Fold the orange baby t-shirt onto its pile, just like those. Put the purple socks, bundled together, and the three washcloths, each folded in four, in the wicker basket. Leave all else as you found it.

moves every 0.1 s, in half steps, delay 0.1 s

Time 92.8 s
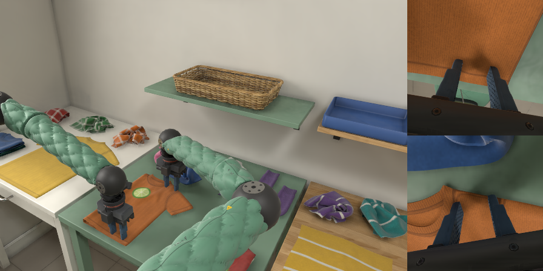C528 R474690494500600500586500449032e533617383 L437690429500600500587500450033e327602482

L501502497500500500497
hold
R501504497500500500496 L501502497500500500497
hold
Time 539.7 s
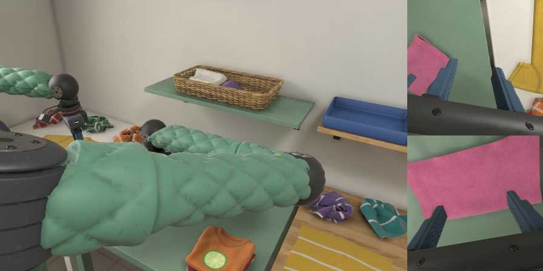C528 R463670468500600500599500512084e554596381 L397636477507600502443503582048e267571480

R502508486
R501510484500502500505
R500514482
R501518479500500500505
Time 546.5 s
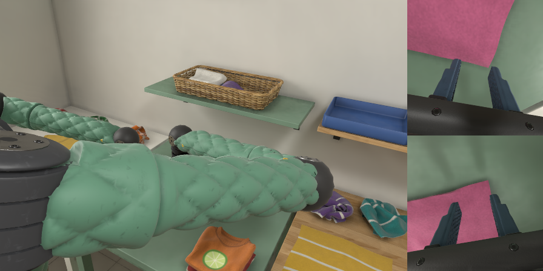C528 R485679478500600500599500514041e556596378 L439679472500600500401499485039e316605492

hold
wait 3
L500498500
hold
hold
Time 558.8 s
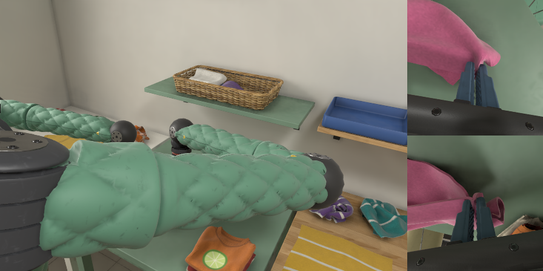C528 R484669461497596473599507514006e560592375 L444669454511597476401507484005e314608490

R497490499499500507500 L502490499501498493500
R496490500499502507500 L504490500500498491500
R496492497498502505500
hold
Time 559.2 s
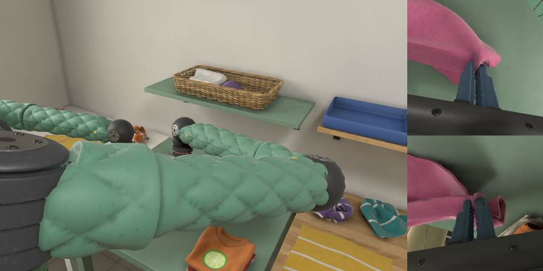C528 R483668461491596473598512513006e560593374 L445668455516596476402512483005e312608489

hold
hold
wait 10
R498500501503500501500 L499500503502500499500
R496502506504500503500 L499502507504500498500
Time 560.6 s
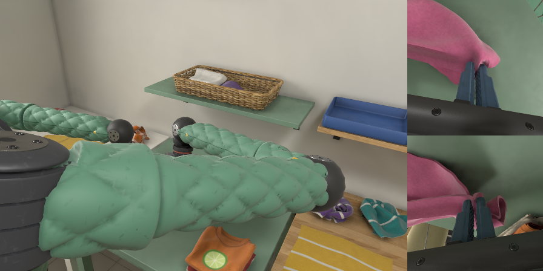C528 R483668461491596473598513513006e560593374 L444668455516596476402512484005e312608489

R496506513506500504500 L497506513506500499500
R496510518508500503500 L498510519509500500500
R495516521510500502500 L498516523511498499500
R494520523511502503500 L498518523511498499500
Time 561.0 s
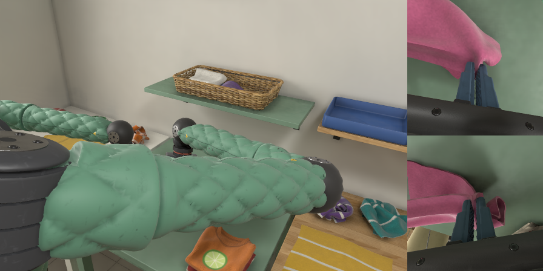C528 R482670465489597478598514513006e559595374 L444671459516597482402514484005e311608489

R496522522513502503500 L498520521512500501500
R497520520512500501500 L498520521512500501500
R497520517512500501500 L498522519512498501500
R497524517510502502500 L497524517512498501500
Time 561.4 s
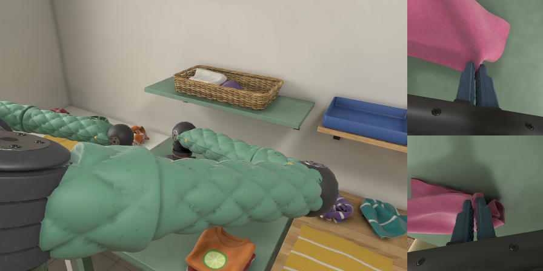C528 R481675470488598485598514514006e558597375 L444675464516598489402514485005e311609489

R498522514510502502500 L497522513512500501500
R497520511510500502500 L497518513509500500500
R499514507 L499512507507500501500
R500510504504500500500 L499508503
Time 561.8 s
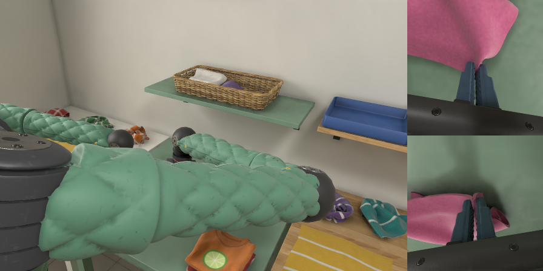C528 R481680473487599492598514514006e557601374 L443680467515599496402514485005e311610488

L500504500
hold
R501496497501500502500
hold
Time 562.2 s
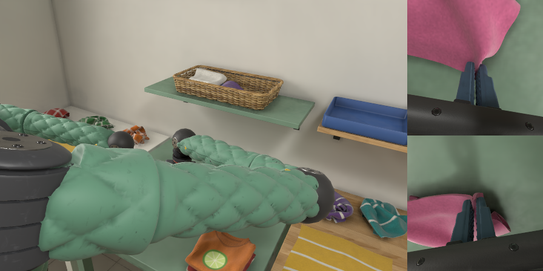C528 R481681473487599493598514514006e557601374 L443681468515599497402514485005e311610488

hold
R499498498500500500504
hold
hold
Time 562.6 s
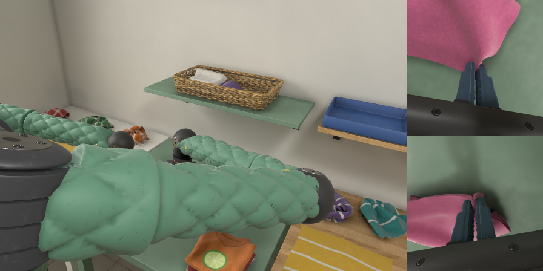C528 R481681474487599493598514514010e557601374 L443681468515599497402514485005e311610488

R500498496500500500497
hold
hold
hold
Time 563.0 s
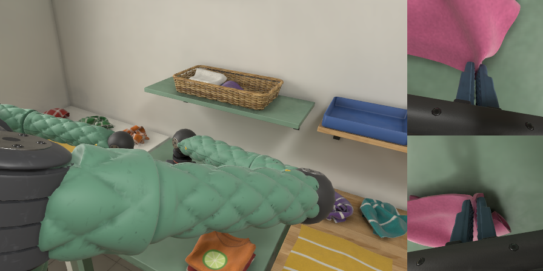C528 R481681473487599493598514514007e557601374 L443681468515599496402514485005e311610488

hold
hold
R499496498500500500505
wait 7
R501498497500500500505
hold
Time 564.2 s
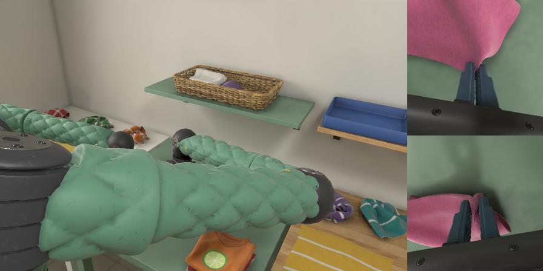C528 R481681473487599493598514514012e557601374 L443681468515599496402514485005e311610488

hold
hold
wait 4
R499496498500500500491
R499496498500500500491
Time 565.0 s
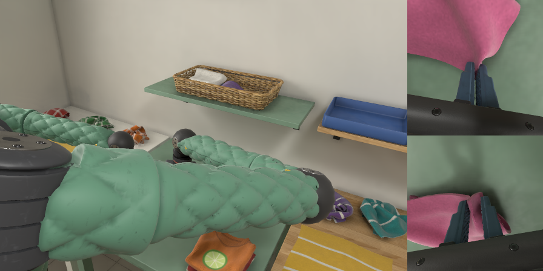C528 R481681473487599493598514514010e557601374 L443681468515599496402514485005e311610488

R501498497500500500495
R501498497
hold
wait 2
R501496497502500499490
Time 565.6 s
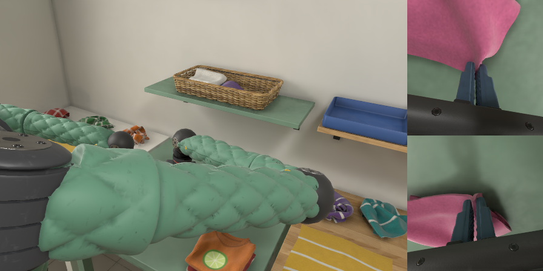C528 R481681473487599493598514514006e557601374 L443681468515599496402514485005e311610488

hold
hold
hold
R499498498
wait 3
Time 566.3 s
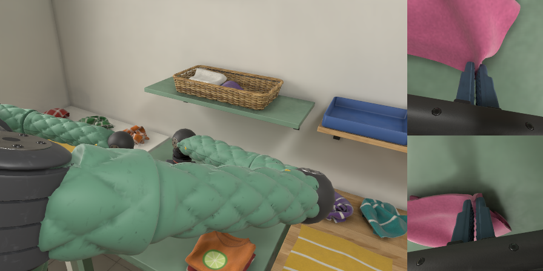C528 R481681473487599493598514514005e557601374 L443681468515599496402514485005e311610488

R502490495503500501500 L500492496504498500500
R502484495505500502500 L502484495507498501500e513492507
R503474492510502502500 L502474490512500501500
R502466490514502502500 L502466490515500503500
R503458489520502503500 L501460488518498504500
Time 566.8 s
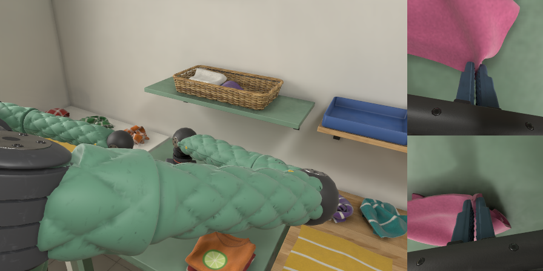C528 R481678473486599498598514514005e560600370 L443678467514599503402515486005e313608489

R503454489520502503500e522488468 L502452490520498503500
R502452490520500503500e519486472 L500450491521498502500
R501450493520500503500e518488473 L499450494521498502500
R502450495520502503500e516490474 L499452494520498503500
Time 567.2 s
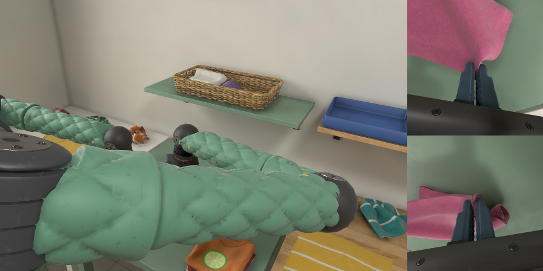C528 R482668471484598513598514516005e565596362 L443668465512598517402514486005e317605492

R501450497520502503500 L500450496520498503500
R499448498520502503500 L501448497520498503500
R499448498519502502500 L499448498520498503500e530476514
R499448498517502503500 L497448499520498503500
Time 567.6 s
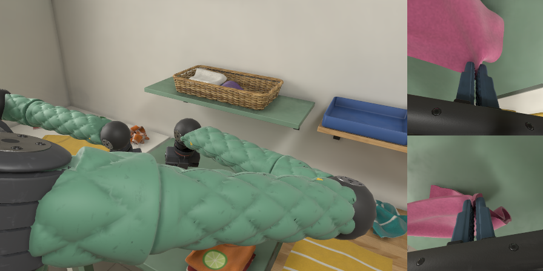C528 R482658470482595527598514516005e569594355 L443658465509594531402514487005e322601494

R498446501517502503500 L498446501519498502500
R497446504519500502500 L499446503517500503500
R497446504519500502500 L500446504517500503500e527470513
R499444507518502504500 L498446505517498503500e530450519
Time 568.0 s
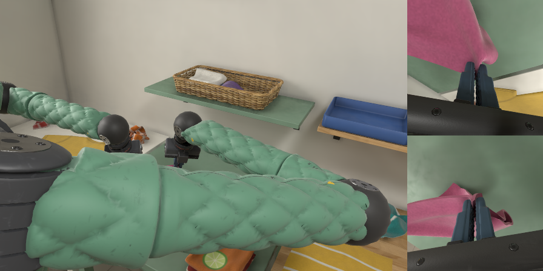C528 R482647471481590539598513517005e571592350 L443647465507590544402514488005e327596497

R497444508518502504500 L496444506519498502500e533430521
R497444508517500503500 L497442508519498502500e532420522
R497442508517500503500 L497442508517498503500e531418520
R496446509517502503500 L496446509515498503500e527418518
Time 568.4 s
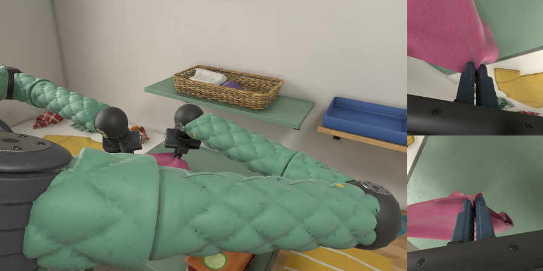C528 R482635473479584550597513518005e573590347 L443635467505583556402514489005e334579502

R496454509514502502500 L497452508513500503500e521422514
R495464507510500502500 L496462506509500500500e517436507
R496474506507500501500 L497474504504500500500e511458503
L496486502503500501500e505480502
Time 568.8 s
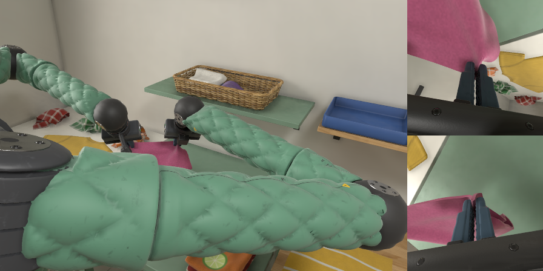C528 R481627475478578558597513519005e573589346 L443627469504578562401514489005e337565504

Le504492500
hold
R497496499
hold
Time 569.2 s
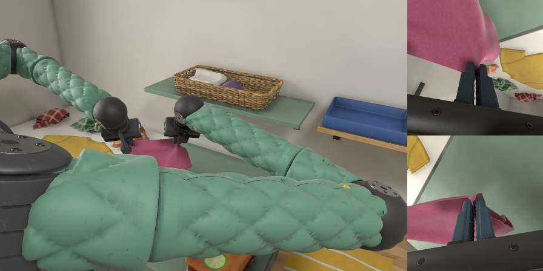C528 R482626475478578559597513519005e573589346 L443626469504578563401513490005e338564504

R496496497
R495496498
R493496499 L496498500
hold
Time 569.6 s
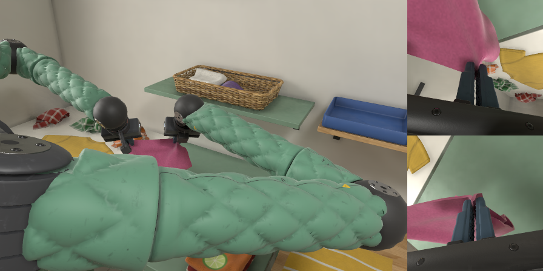C528 R481626475478578559597513519005e573589346 L443626469504578563401513490005e338564504

hold
hold
hold
hold
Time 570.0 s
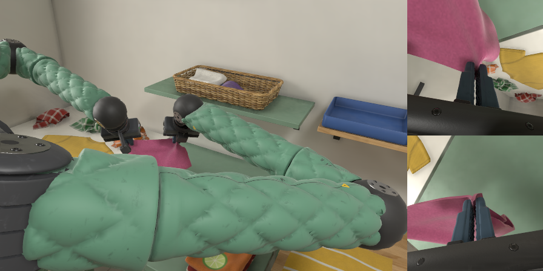C528 R481626475478578559597513519005e573589347 L442626470504578563401513490005e337564504

hold
hold
hold
R497498499500500500513
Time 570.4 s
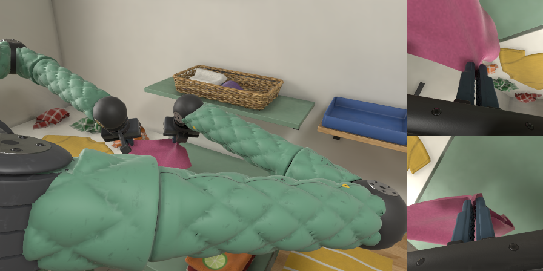C528 R481626475478578559597513519005e573589347 L442626469504578563401513490005e337564504

hold
hold
hold
hold
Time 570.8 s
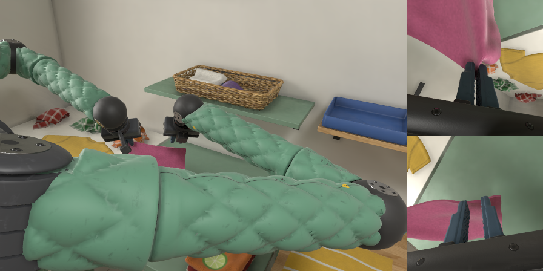C528 R481626476478578559597513519018e573589347 L442626469504578563401513490005e337564504

hold
hold
hold
hold
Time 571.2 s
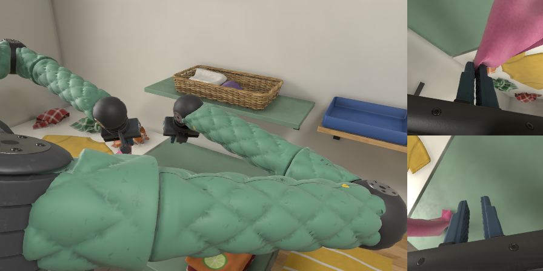C528 R481626476478578559597513519018e573589347 L442626469504578563401513490005e337564504

hold
hold
hold
hold
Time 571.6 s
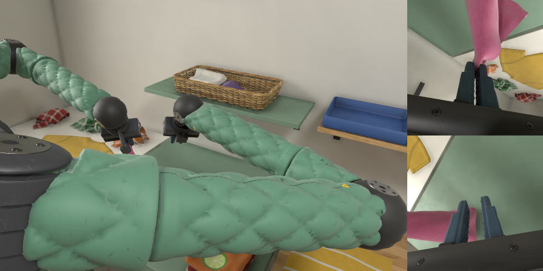C528 R481626476478578559597513519018e573589347 L442626469504578563401513490005e337564504

R499498498
hold
hold
R497496499
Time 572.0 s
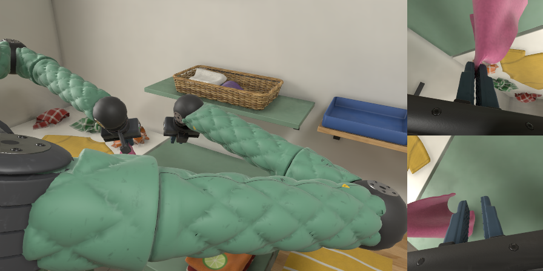C528 R481626475478578559597513519018e573589346 L442626469504578563401513490005e337564504

hold
hold
R497498499
hold
